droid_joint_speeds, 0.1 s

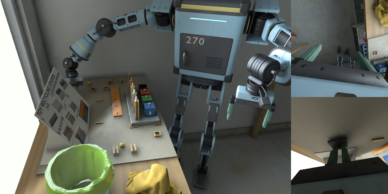R joints 66 74 -115 41 5 54 -120, 340 -683 37, 46 36 -82, -62 79 0, 13. L joints 92 37 -74 86 80 -98 47, 535 227 269, 0 0 -100, 0 -100 0, 110. Torso joints 489. Base. Camera 1264 110 771, -79 -30 -54, -35 94 1

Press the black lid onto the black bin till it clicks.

[0.00, 0.00, 0.00, 0.00, 0.00, 0.00, 0.00, 1.00, 0.00, 0.00, 0.00, 0.00, 0.00, 0.00, 0.00, 0.00, 0.000, 0.000, 0.000, 0.00]
